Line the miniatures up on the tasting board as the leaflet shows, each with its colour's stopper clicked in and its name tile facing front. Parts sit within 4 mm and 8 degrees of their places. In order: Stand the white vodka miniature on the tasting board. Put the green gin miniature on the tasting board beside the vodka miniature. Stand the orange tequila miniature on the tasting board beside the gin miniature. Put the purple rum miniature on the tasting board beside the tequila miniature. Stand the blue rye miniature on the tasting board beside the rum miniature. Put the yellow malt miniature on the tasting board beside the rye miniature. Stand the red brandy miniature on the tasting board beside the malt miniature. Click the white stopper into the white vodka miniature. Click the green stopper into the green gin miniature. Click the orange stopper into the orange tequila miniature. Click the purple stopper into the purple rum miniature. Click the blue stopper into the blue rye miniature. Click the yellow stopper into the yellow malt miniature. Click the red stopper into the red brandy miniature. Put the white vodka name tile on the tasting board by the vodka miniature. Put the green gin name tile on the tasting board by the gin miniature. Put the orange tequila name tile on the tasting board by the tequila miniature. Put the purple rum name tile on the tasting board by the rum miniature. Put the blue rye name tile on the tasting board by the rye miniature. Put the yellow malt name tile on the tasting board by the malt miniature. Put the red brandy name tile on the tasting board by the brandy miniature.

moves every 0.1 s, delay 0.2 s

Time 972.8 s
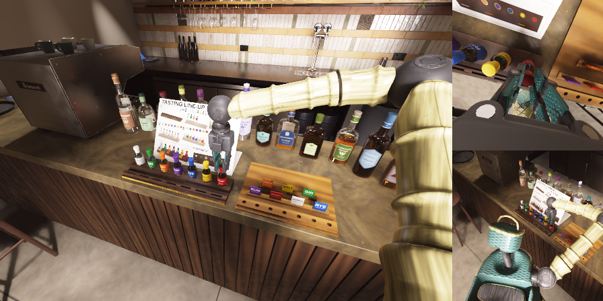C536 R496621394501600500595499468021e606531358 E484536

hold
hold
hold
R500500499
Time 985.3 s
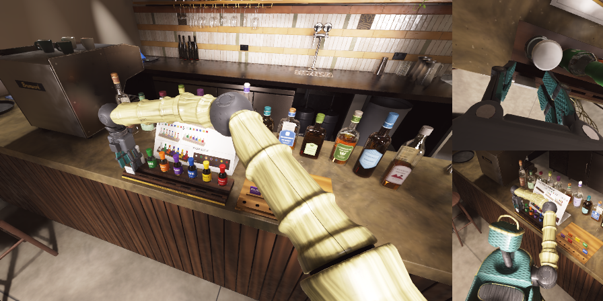C536 R396633413501600500595499468058e507551367 E484536

R549492477
R552500476
R553501475
R553500475e553483502
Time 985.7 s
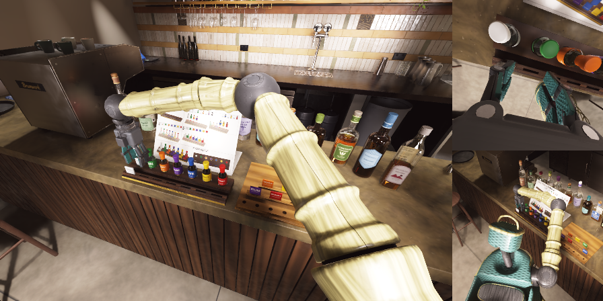C536 R413625405501600501595499468058e529540371 E484536

R553500475e552484499
R553501475
R553502475
R553501475
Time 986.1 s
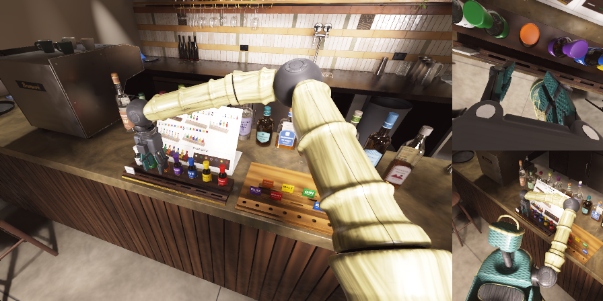C536 R436625395501600501595500468058e552533371 E484536

R553500476
R553501477
R554501479
R556502482
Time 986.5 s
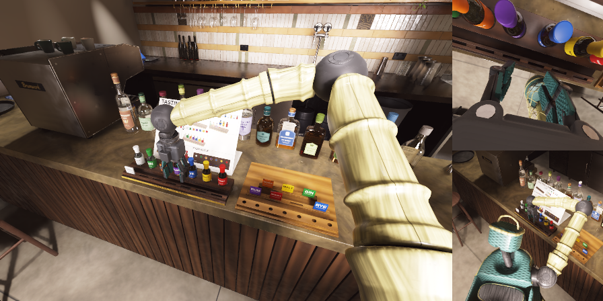C536 R458625384501600501595500468058e575530368 E484536

R557501486
R557501490
R558501493
R558501496
